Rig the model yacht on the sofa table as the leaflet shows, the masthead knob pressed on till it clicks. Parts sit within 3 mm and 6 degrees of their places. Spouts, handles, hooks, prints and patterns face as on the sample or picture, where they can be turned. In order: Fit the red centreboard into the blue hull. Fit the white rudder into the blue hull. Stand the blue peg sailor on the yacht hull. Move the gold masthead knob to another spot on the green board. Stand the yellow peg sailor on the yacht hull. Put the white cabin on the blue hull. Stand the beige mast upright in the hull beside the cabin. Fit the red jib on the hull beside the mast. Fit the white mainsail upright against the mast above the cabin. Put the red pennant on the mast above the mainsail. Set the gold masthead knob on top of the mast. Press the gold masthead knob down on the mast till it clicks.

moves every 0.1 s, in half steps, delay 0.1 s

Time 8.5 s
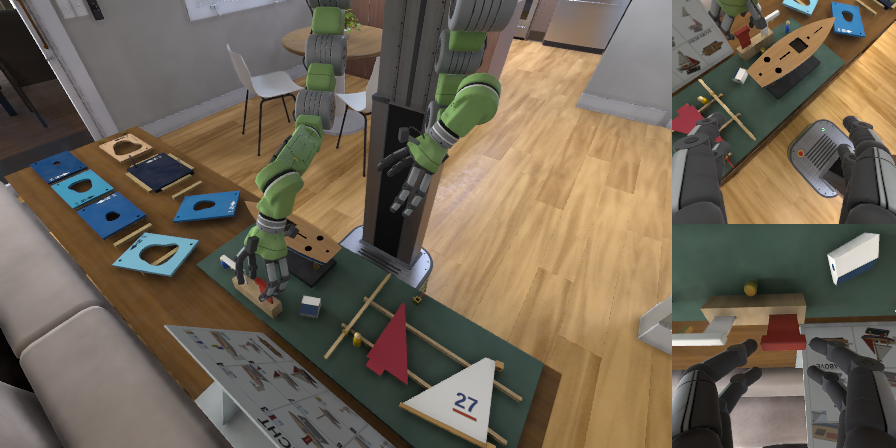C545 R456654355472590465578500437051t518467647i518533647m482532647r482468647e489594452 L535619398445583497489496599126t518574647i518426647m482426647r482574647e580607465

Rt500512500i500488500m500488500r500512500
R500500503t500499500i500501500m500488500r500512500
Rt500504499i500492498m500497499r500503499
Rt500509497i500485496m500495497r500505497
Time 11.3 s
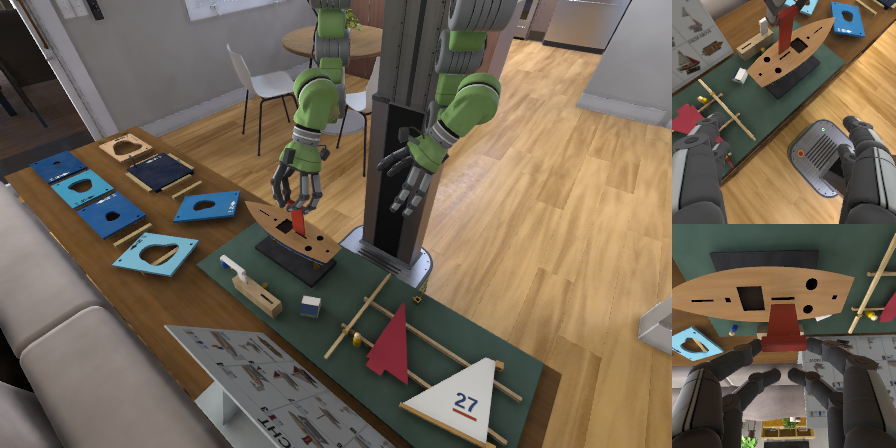C545 R475625391473590466578500437045t518470647i518531647m482512642r482488642e498601481 L535619399445583497489496599126t518574647i518426647m482426647r482574647e580608464

R501506502
hold
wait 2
R500500503502500499500
R500502503
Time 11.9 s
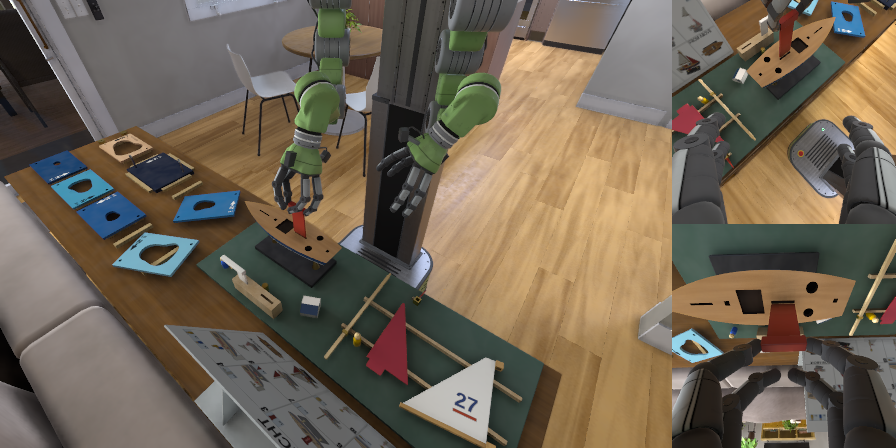C545 R475625391474591467578500437045t518470647i518531647m482512642r482488642e497601481 L535619398445583497489496599126t518574647i518426647m482426647r482574647e580608464

R500504503502500499500
R500506503
R500508503
R501508502
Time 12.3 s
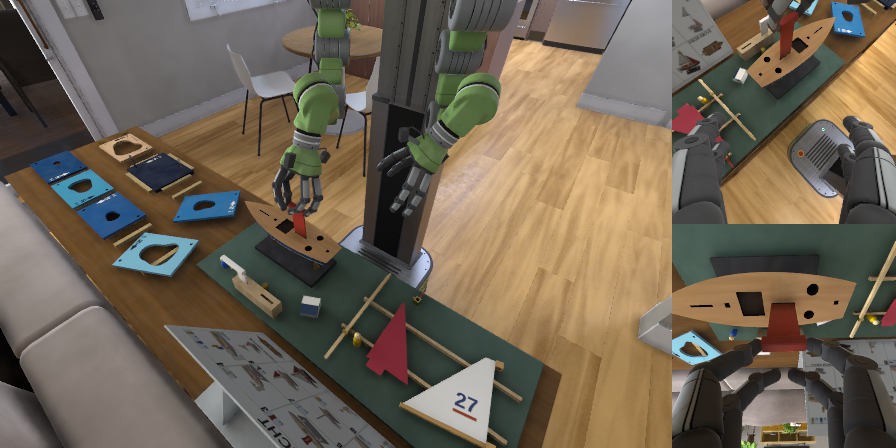C545 R475627391474591468578500437045t518470647i518531647m482512642r482488642e497601481 L535619398445583497489496599126t518574647i518426647m482426647r482574647e580608464

R501506502
hold
hold
R500500503
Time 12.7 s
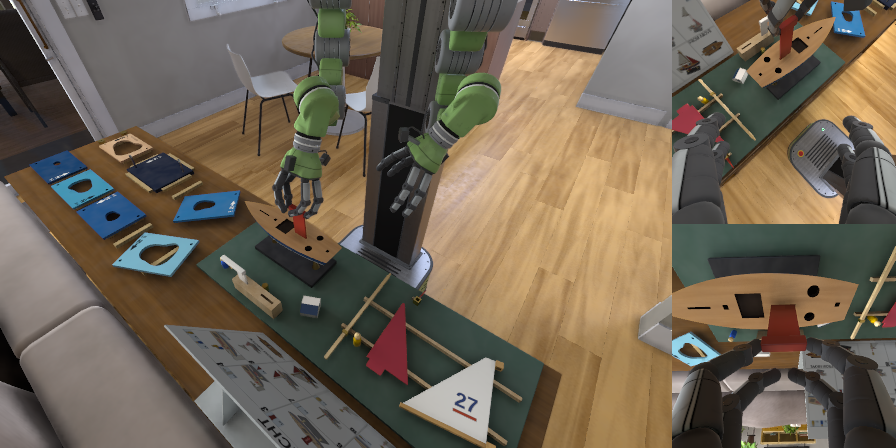C545 R475628391474591468578500437045t518470647i518531647m482512642r482488642e497602481 L535619398445583497489496599126t518574647i518426647m482426647r482574647e580608464

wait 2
R501510502
R501522502
R500534503
R500542503
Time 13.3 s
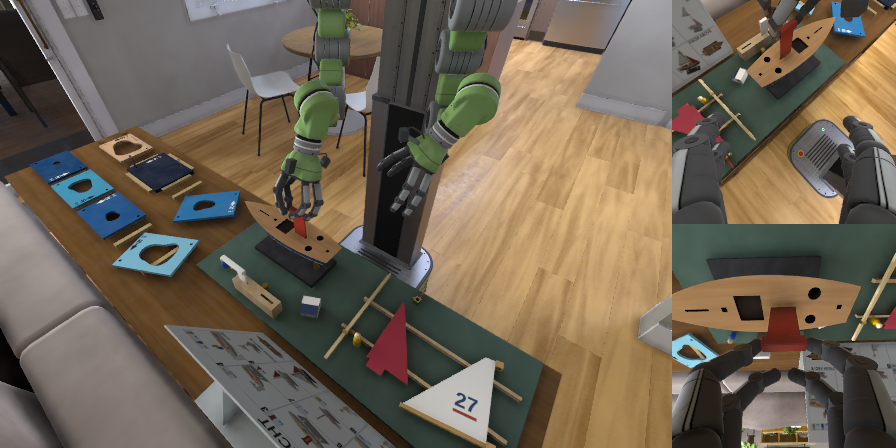C545 R475631391474591468578500437045t518470647i518531647m482512642r482488642e498603482 L535619398445583497489496599126t518574647i518426647m482426647r482574647e580608464

R501548502
R501548502
R500544503
R500538503
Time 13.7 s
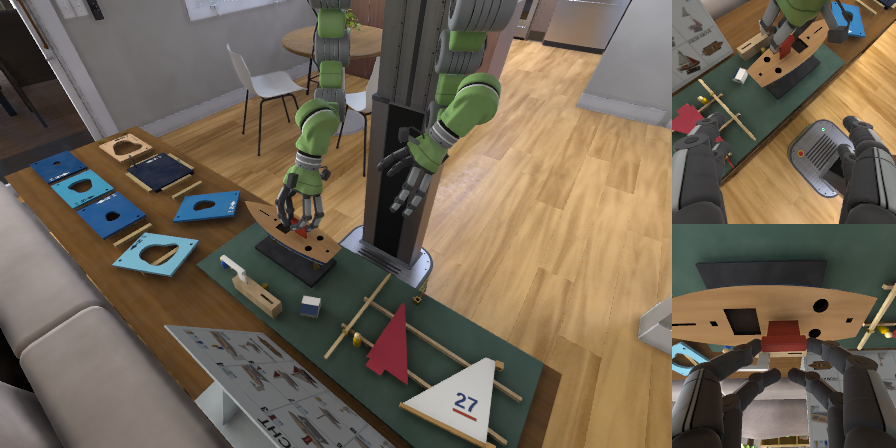C545 R475642391474591468578500437045t518470647i518531647m482512642r482488642e498606485 L535619398445583497489496599126t518574647i518426647m482426647r482574647e580608464

R500526503
R501514502
hold
hold
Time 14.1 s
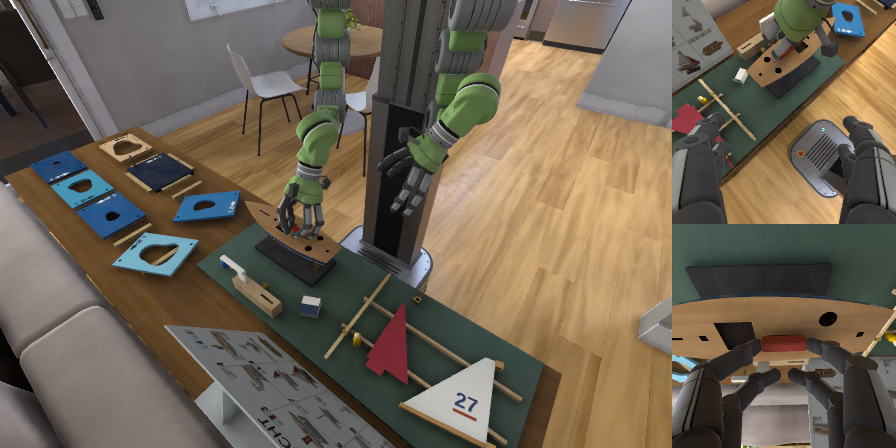C545 R475647391474591468578500437045t518470647i518531647m482512642r482488642e498607486 L535619398445583497489496599126t518574647i518426647m482426647r482574647e580608464

hold
R500502503t500506499i500491498
Rt500501500i500499500
Rt500499500i500501500m500501500r500499500
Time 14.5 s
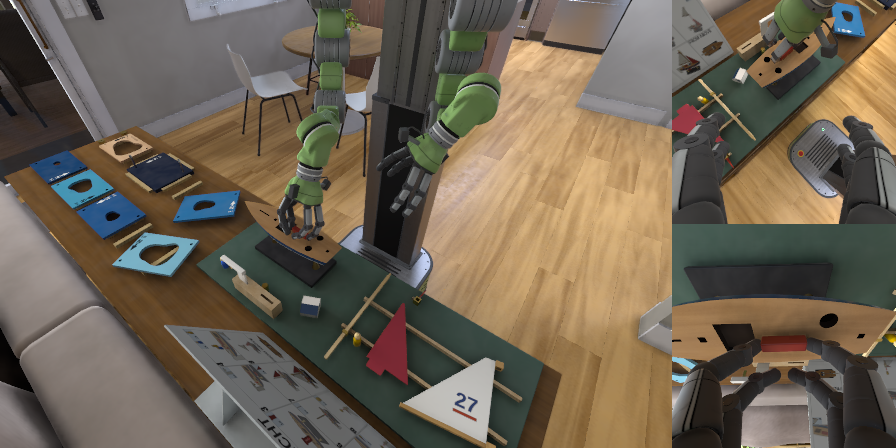C545 R475647391474591468578500437046t518469647i518531647m482512642r482488642e498607486 L535619398445583497489496599126t518574647i518426647m482426647r482574647e580608464

R501500502t500498500i500501500m500502500r500498500
Rt500498500i500502500m500503500r500497500
Rt500498500i500503500m500504500r500496500
R501496502t500492500i500509500m500516503r500484503
R498490501t500487500i500517500m500525504r500475504
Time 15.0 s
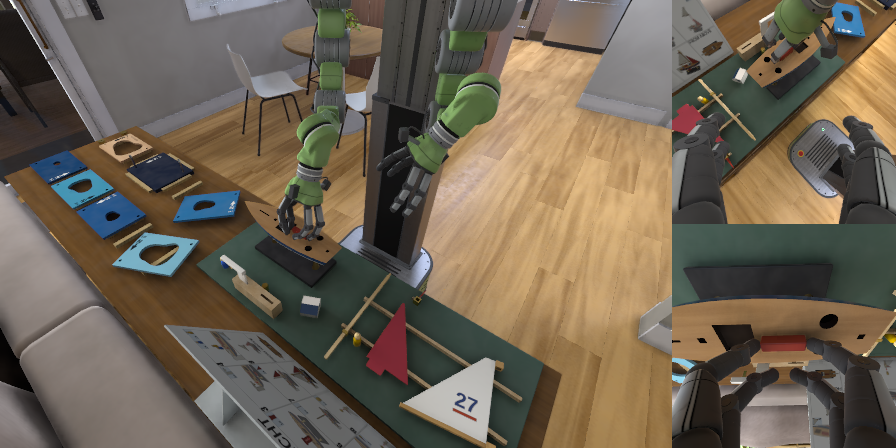C545 R475647391474591468578500437052t518466647i518534647m482515643r482485643e498607486 L535619398445583497489496599126t518574647i518426647m482426647r482574647e580608464

R498480501t500484499i500518499m500528503r500472503
R496472498t500483499i500517499m500526501r500474501
R485470495t500483500i500516500m500523500r500477500
R468472488t500485500i500514500m500519500r500481500
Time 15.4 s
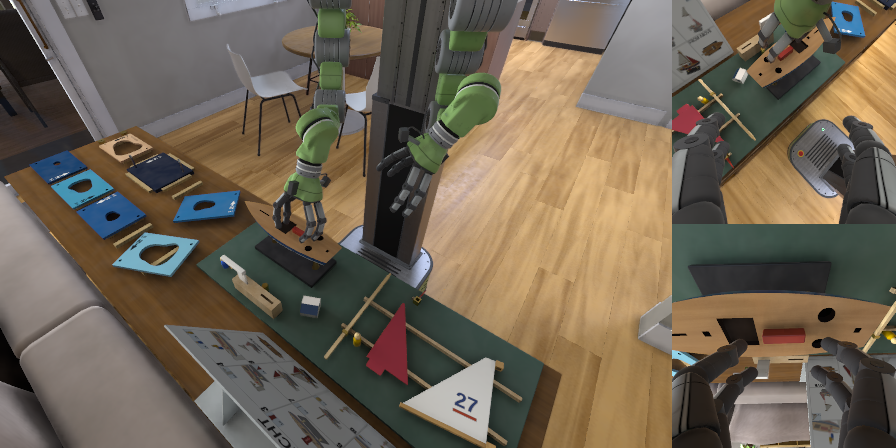C545 R474643390474591468578500437093t518446646i518554646m482548647r482452647e497606484 L535619398445583497489496599126t518574647i518426647m482426647r482574647e580608464

R450482480498502501500t500493500i500507500
R432492472t500499500i500501500
R420500467
R413506462498500501500
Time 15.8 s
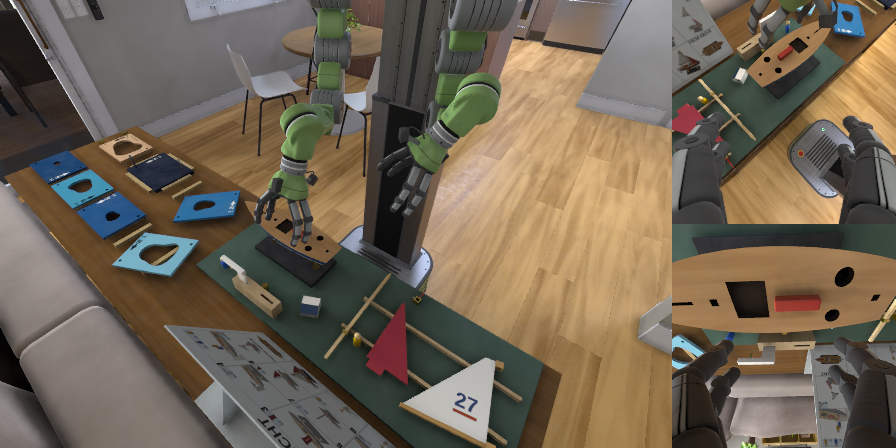C545 R462640385474591467578500437111t518437647i518564647m482562647r482438647e493604477 L535619399445583497489496599126t518574647i518426647m482426647r482574647e580608464

R410506462497500503500
R412506463496502501500
R418512468496502501500
R430518471497500503500
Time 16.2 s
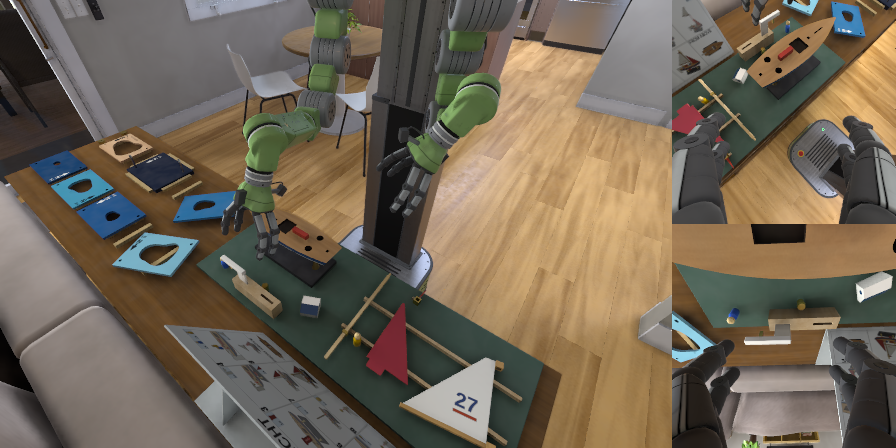C545 R443642377473590466577499436111t518437647i518563647m482563647r482437647e485600468 L535619398445583497489496599126t518574647i518426647m482426647r482574647e580608464

R447522480
R465524488
R485522495
R496518498
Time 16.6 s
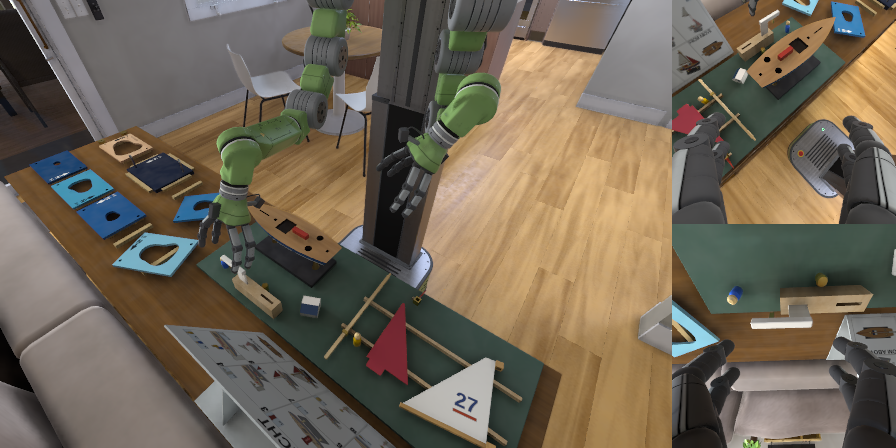C545 R433647372473590466577499437111t518437647i518563647m482563647r482437647e481599464 L535619398445583497489496599126t518574647i518426647m482426647r482574647e580607465

hold
hold
R503500503
hold
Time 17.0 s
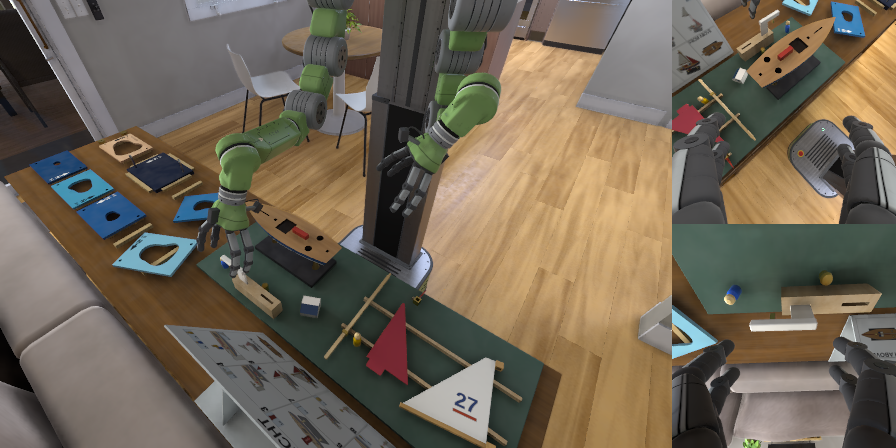C545 R433649372472590465577499437111t518437647i518563647m482563647r482437647e481599464 L535619399445583497489496599126t518574647i518426647m482426647r482574647e580607465

hold
hold
R501510502t500508500i500495500m500496500r500505500
R503520503
R503526503t500505500i500495500m500496500
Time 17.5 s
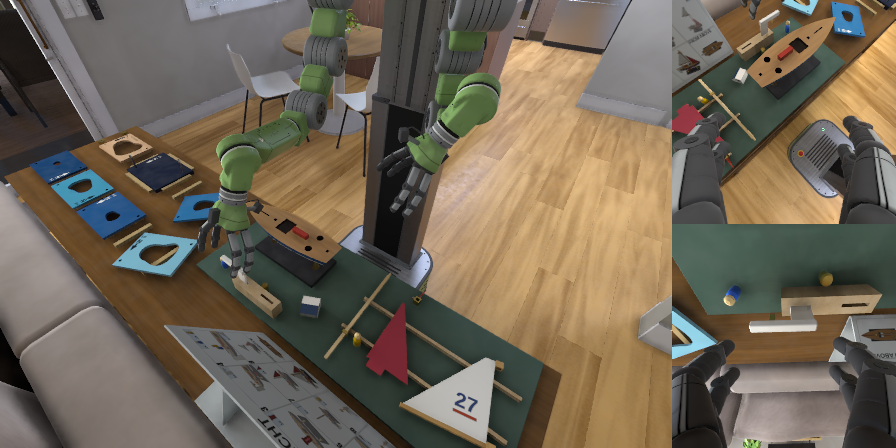C545 R433651372472590465577499437104t518441647i518561647m482561647r482440647e481600464 L535619398445583497489496599126t518574647i518426647m482426647r482574647e580607465

R500526503i500495500m500495500r500504500
R500518503
R501512502t500501500
Ri500495500m500495500r500505500
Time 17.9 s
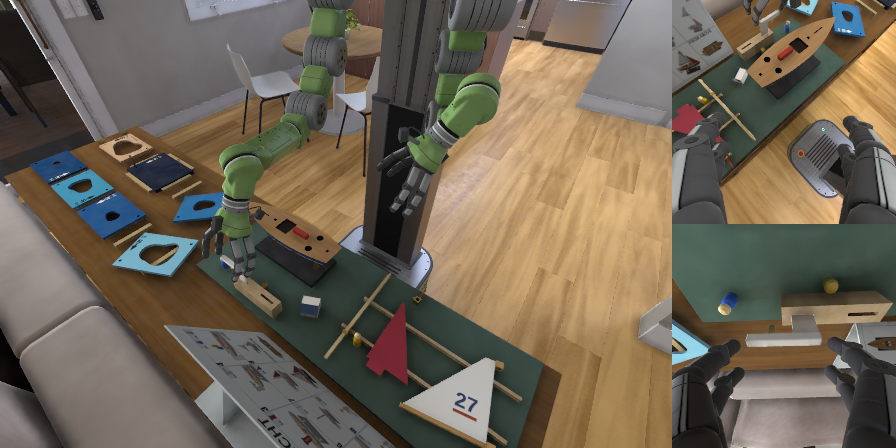C545 R433656372472590465577499437096t518444647i518555647m482556647r482444647e482600464 L535619398445583497489496599126t518574647i518426647m482426647r482574647e580607465

Rt500499500i500499500m500499500r500501500
R500498503t500502500i500496500m500496500r500504500
Rt500501500i500502500m500502500r500498500
Rt500502500i500497500m500498500r500502500
R501500502t500507500i500492500m500493500r500508500
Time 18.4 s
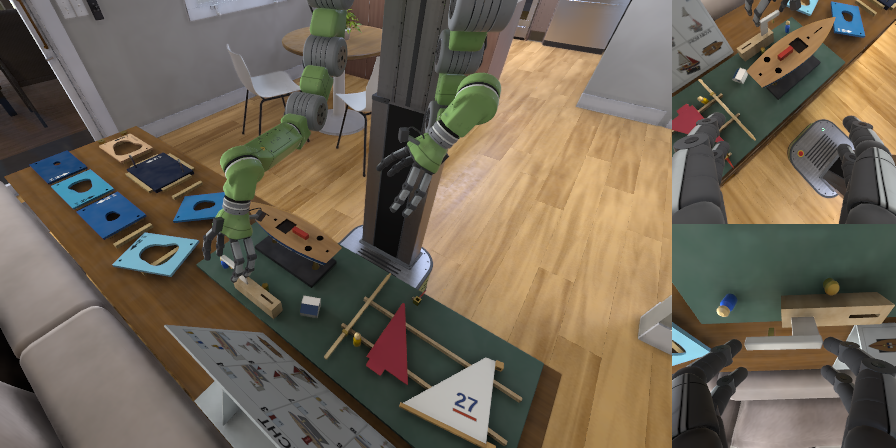C545 R433656372472590465577499437091t518446647i518553647m482553647r482447647e482601464 L535619398445583497489496599126t518574647i518426647m482426647r482574647e580607465

R501502502t500512500i500488500m500488500r500512500
Rt500511500i500494500m500488500r500512500
Rt500497500i500501500m500488500r500512500
Rm500488500r500512500
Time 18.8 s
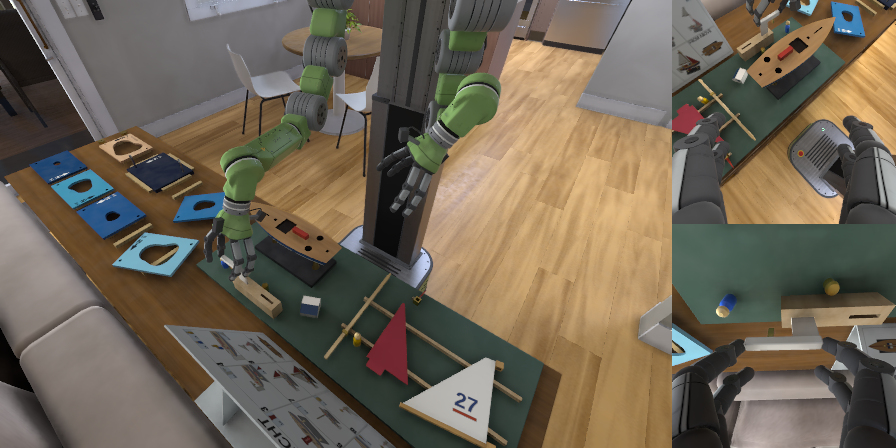C545 R433657372472590465577499437082t518451647i518549646m482541647r482459647e482601464 L535619398445583497489496599126t518574647i518426647m482426647r482574647e580607465

Rm500488500r500512500
R500500500m500488500r500512500
Rt500505500i500497500m500498499r500502499
Rt500511500i500490500m500495499r500505499
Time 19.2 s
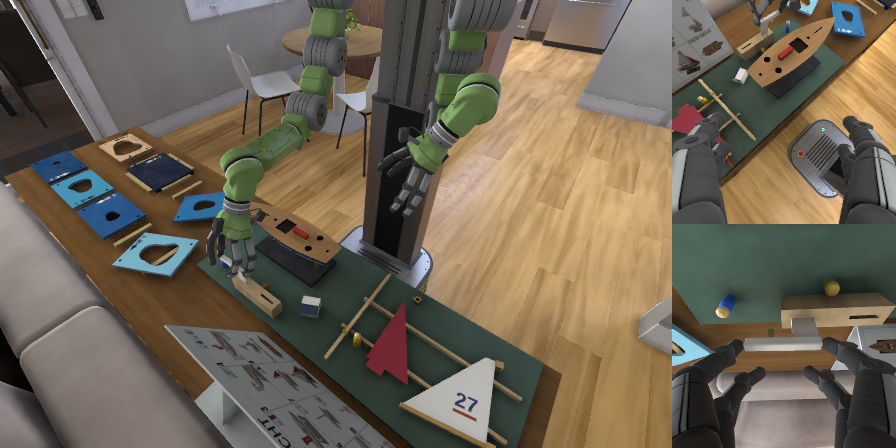C545 R433657372472590465577499437086t518448647i518550646m482527647r482473647e482601464 L535619398445583497489496599126t518574647i518426647m482426647r482574647e580607465

Rt500514499i500484499m500491497r500509497
Rt500513499i500481499m500489497r500511497
hold
Ri500482499
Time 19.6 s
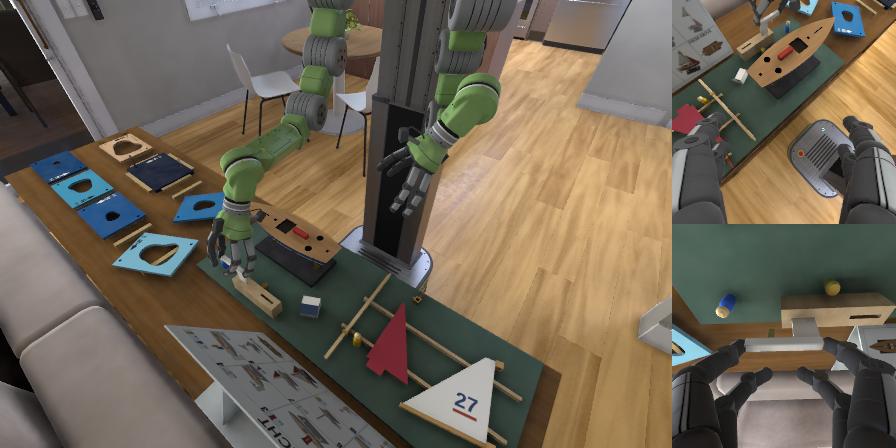C545 R433657372472590465577499437081t518452646i518549646m482519644r482481644e482601464 L535619399445583497489496599126t518574647i518426647m482426647r482574647e580607465

Rm500499500r500501500
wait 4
R501498502
R501498502499500498500
hold
hold
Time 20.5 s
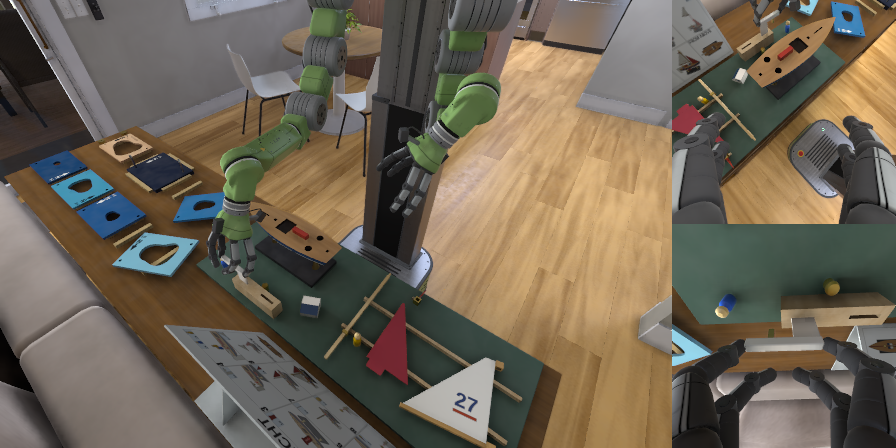C545 R433657372473590465577499437081t518452646i518549646m482517643r482483643e481601464 L535619398445583497489496599126t518574647i518426647m482426647r482574647e580607465

hold
R501490502
R503480503
R503468503
R501456502
